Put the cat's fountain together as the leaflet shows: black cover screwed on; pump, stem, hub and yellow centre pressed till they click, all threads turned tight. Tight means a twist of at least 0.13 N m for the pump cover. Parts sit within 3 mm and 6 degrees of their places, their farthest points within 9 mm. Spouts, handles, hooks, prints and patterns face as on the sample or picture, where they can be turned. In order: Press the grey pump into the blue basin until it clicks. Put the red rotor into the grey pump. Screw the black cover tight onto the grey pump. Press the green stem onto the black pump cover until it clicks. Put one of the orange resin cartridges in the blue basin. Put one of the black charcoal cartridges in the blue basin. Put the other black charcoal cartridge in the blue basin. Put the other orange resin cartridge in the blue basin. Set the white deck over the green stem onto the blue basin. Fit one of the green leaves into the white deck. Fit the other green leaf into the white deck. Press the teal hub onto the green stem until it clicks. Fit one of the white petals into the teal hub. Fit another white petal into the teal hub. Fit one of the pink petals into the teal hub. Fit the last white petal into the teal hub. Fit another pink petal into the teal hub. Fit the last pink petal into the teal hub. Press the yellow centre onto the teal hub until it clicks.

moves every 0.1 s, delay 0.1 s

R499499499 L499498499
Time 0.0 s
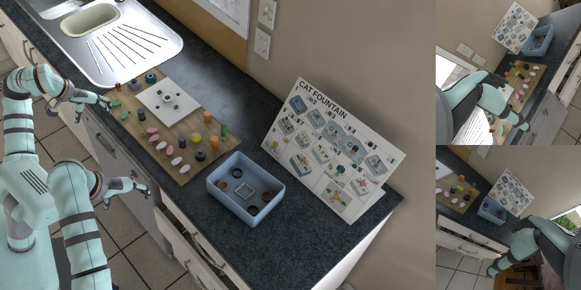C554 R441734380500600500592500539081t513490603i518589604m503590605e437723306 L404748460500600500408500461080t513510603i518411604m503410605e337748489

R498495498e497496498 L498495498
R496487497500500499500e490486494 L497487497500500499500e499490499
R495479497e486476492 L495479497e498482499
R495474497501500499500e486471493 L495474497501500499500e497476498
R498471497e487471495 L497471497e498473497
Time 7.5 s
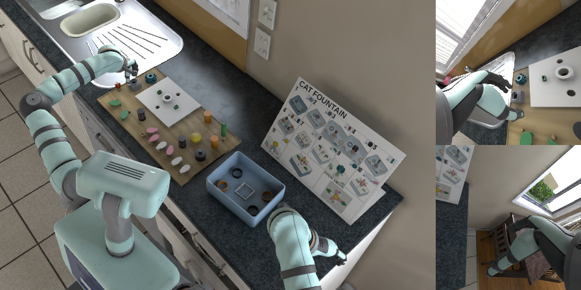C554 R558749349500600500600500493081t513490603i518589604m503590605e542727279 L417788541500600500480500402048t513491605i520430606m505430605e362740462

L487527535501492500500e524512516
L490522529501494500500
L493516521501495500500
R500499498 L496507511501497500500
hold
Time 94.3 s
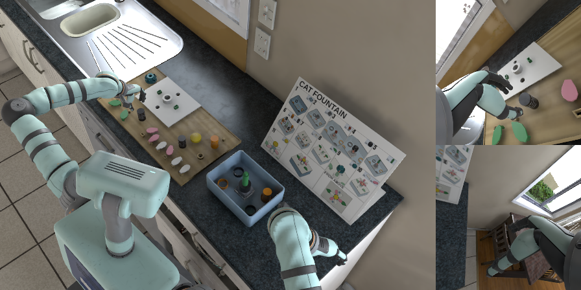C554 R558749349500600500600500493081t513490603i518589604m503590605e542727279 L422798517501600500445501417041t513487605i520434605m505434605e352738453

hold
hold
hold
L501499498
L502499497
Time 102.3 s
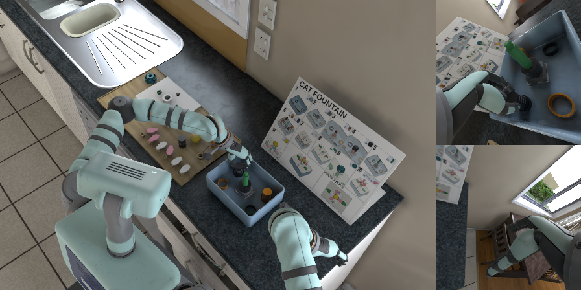C554 R559749348500600500600500493081t513490603i518589604m503590605e542727278 L516805453501600501401501515022t513478605i520443605m505443606e421757474

Lt499500500i500499500m500499500
Lt499501500i500499500m500499500
Lt499502500i500498500m500498500
Lt500502500i500498500m500498500
Lt500506500i500495500m500495500
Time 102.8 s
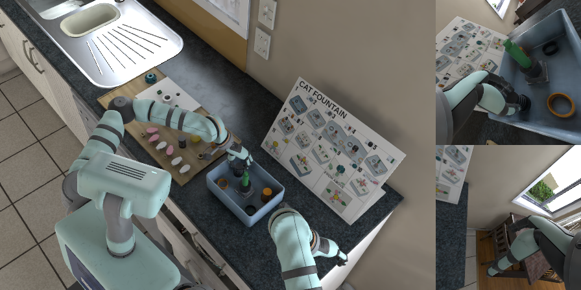C554 R559749348500600500600500493081t513490603i518589604m503590605e542727278 L516806453501600501401501515027t512481605i520441606m505441606e421757474

Lt500504500i500497500m500497500
hold
L498497500
L498492500
L499486499
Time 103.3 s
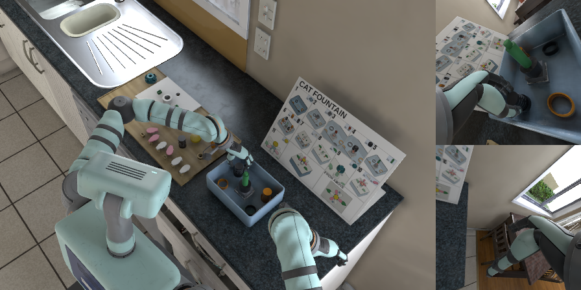C554 R559749348500600500600500493081t513490603i518589604m503590605e542727278 L516805453501600501401501515034t512485605i520438606m505437606e421757474

L498481499t500500499
L497478500500499500500i500499500m501499500
L493480503500498500500t500503500i500496500m501496500
L488483507500496500500
L480487512500493500500
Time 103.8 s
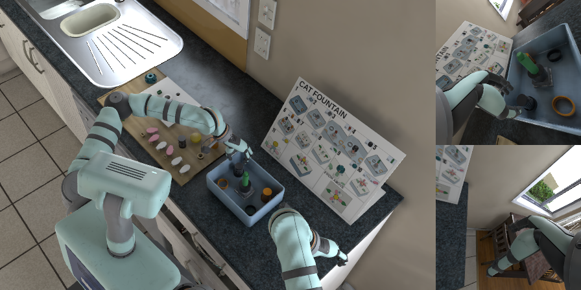C554 R559749348500600500600500493081t513490603i518589604m503590605e542727278 L514796454501600501401501513038t512486605i520435606m506435606e420752474

L471492518500491500500
L463496522500488500500
L459500525499486501500
L457503526499486501500
L458504527500486500500
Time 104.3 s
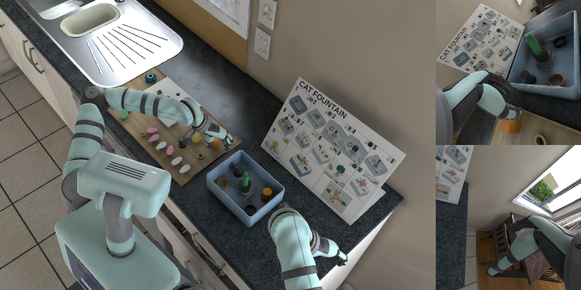C554 R559749348500600500600500493081t513490603i518589604m503590605e542727278 L496794466501600501400501491041t512487605i520434606m506434606e402748475

L458504526500486500500e461493494
L458505525499486501500
L458504525499486501500
L460504525500486501500
L467504520500489500500
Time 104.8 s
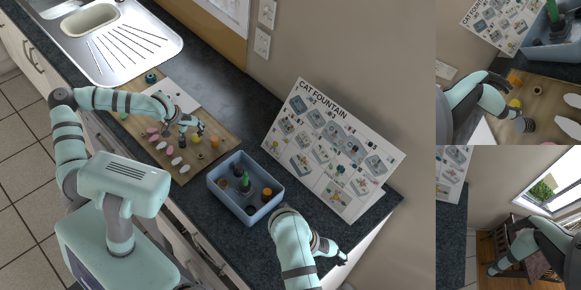C554 R559749348500600500600500493081t513490603i518589604m503590605e542727279 L473797480500600500406500465041t512487605i520434606m506434606e379745471

L476502515500492500500
L487500508
L496499501500499501500
hold
hold
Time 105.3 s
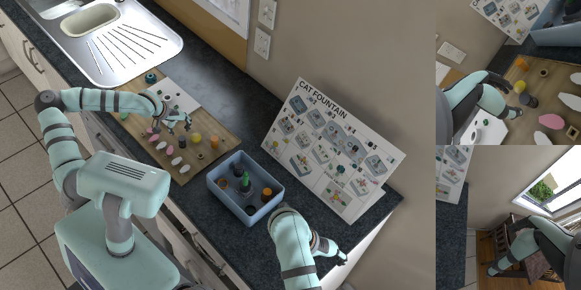C554 R559749348500600500600500493081t513490603i518589604m503590605e542727279 L464798486500600500410500455041t512487605i520434606m506434606e370744467

hold
hold
hold
L500499499
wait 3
L501504496
